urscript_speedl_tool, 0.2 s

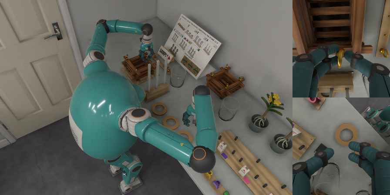R 245 972 619, 0 100 -1, -97 0 23, 25, tips 0 -22 146, 12 21 147, -12 20 146. L 11 1031 1172, -1 100 0, 90 1 45, 6, tips 0 14 145, 12 -12 147, -12 -7 146. Base. Camera 1178, 1 78 63, 100 -1 0

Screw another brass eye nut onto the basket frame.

speedl(in_tool([0.000, 0.000, 0.000, 0.00, 0.00, 0.00]), a=5) # right
rq_move(204) # right
set_thumb([0.000, 0.000, 0.000]) # right
set_index([0.000, 0.000, 0.000]) # right
set_middle([0.000, 0.000, 0.000]) # right
speedl(in_tool([-0.030, -0.069, -0.004, -0.01, -0.01, -1.41]), a=5) # left
rq_move(255) # left
set_thumb([0.000, 0.000, 0.000]) # left
set_index([0.000, 0.000, 0.000]) # left
set_middle([0.000, 0.000, 0.000]) # left
set_base([0.000, 0.000, 0.00])
